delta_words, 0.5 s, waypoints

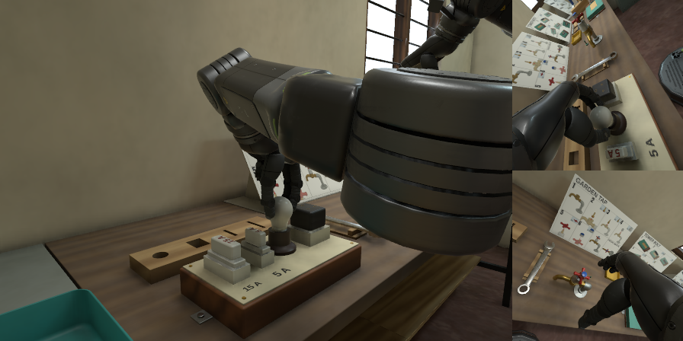R 357 -24 759, 0 100 0, -51 0 86, 96, tips 15 -12 123, 21 106 124, 4 106 125, -13 107 122, -28 104 102. L 38 154 537, 0 100 -1, -56 -1 -83, 41, tips 15 -17 125, 24 -74 126, 6 -74 126, -10 -42 56, -22 -41 51. Camera 276, 0 17 99, 100 1 0

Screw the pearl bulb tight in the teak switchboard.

R right 0 L right 0 ccw 54 open 10t500504500i499494500m500494500r500502506l501502507
